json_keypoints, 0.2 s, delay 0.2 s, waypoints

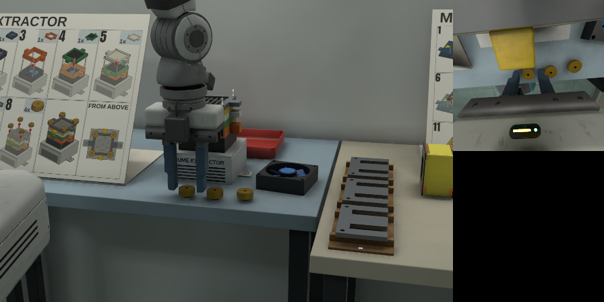R 304 -284 824, 0 0 -100, -21 -98 0, 36. Base. Camera -553 -398 1141, 95 6 -30, 6 -100 -1
{"arm": {"points": [304.1, -284.0, 943.8, 309.9, -257.2, 823.7, 298.4, -311.6, 823.9]}, "base": [0.0, 0.0, 0.000]}

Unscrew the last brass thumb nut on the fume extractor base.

{"arm": {"points": [313.8, -283.4, 1033.8, 319.9, -256.7, 913.7, 308.3, -311.0, 913.9]}, "base": [0.5, 0.0, 0.000]}
